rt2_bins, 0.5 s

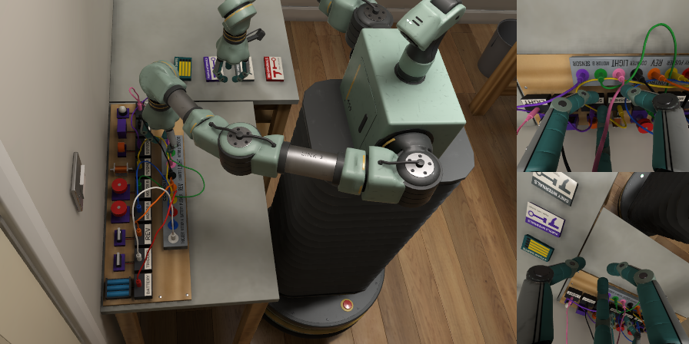R 372 -268 181, 0 0 -100, 0 100 0, 30, tips 0 -37 147, 14 8 147, -14 8 147. L 564 -108 103, 1 4 -100, -50 86 3, 30, tips 0 38 146, 14 -8 146, -13 -8 146. Base. Camera 534 718 1297, -16 -51 -85, -99 10 12

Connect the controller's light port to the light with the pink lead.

0 128 128 128 128 128 128 201 128 128 128 128 128 128 128 128 128 128 126 127 128 128 128 201 128 128 128 128 128 128 128 128 128 128 128 128
